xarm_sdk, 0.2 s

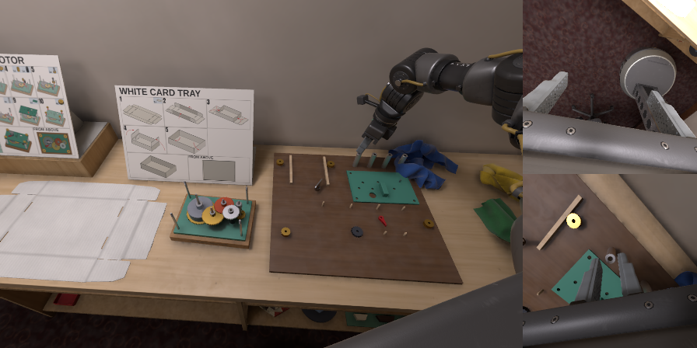R 615 -516 99, 16 12 -98, 61 -79 0, 23. L 295 458 312, 0 0 -100, 0 -100 0, 110. Base. Head -17 48. Camera 125 -23 651, 64 -19 -75, -29 -96 0
right.set_servo_cartesian([614.9, -516.3, 99.2, 180.0, -11.7, 37.5])
right.set_gripper_position(178)
left.set_servo_cartesian([295.2, 458.3, 311.7, 180.0, 0.0, 0.0])
left.set_gripper_position(850)
base.move(0.0, 0.0, 0.0)
head.move(-16.9, 48.2)

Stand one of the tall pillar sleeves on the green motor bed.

right.set_servo_cartesian([615.0, -516.4, 90.0, 180.3, -12.1, 37.4])
right.set_gripper_position(225)
left.set_servo_cartesian([295.3, 458.4, 311.7, 180.0, 0.0, 0.0])
